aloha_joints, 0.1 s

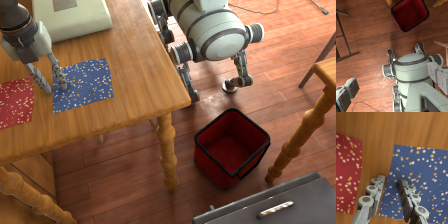R joints 110 23 100 41 65 93 119, 542 -662 780, 0 2 -100, 5 100 2, 29. L joints 128 38 -86 107 -53 106 -105, 403 108 933, 0 0 -100, 0 -100 0, 116. Torso joints 138. Camera 1061 -516 1276, -55 16 -82, 33 94 -4
[2.230, 0.669, -1.505, 1.866, -0.917, 1.847, -1.831, 1.00, 1.923, 0.404, 1.745, 0.723, 1.134, 1.626, 2.085, 0.25, 0.138]

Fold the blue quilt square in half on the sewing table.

[2.230, 0.667, -1.505, 1.864, -0.917, 1.848, -1.831, 1.00, 1.922, 0.390, 1.745, 0.743, 1.135, 1.621, 2.080, 0.11, 0.138]
